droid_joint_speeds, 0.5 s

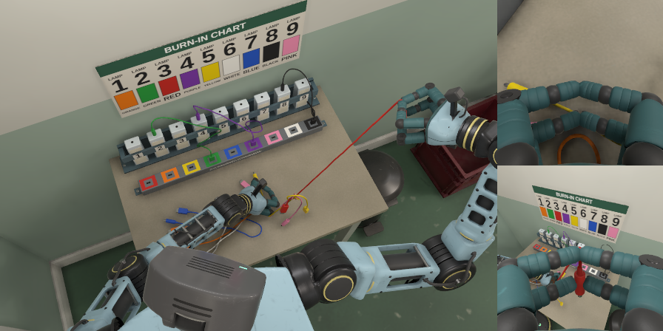R joints -34 62 103 108 121 -97 71, 296 -477 1370, 82 43 -38, 47 -88 0, 0, tips 19 -6 109, 19 6 109, -19 10 109, -19 -11 108. L joints 40 -13 -84 54 41 -29 90, 404 -271 813, 23 -68 -69, -94 -33 2, 0, tips 19 4 108, 19 -6 109, -19 -5 108, -19 5 108. Torso joints 771. Base. Camera -39 -49 2125, 39 -14 -91, -36 -93 -1

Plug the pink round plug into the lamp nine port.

[0.00, 0.00, 0.00, 0.00, 0.00, 0.00, 0.00, 1.00, 0.000, 0.000, 0.000, 0.000, 0.000, 0.000, 0.000, 0.000, 0.000, 0.000, 0.000, 0.000, 0.00, 0.00, 0.00, 0.00, 0.00, 0.00, 0.00, 1.00, 0.000, 0.000, 0.000, 0.000, 0.000, 0.000, 0.000, 0.000, 0.000, 0.000, 0.000, 0.000, 0.000, 0.000, 0.000, 0.000]
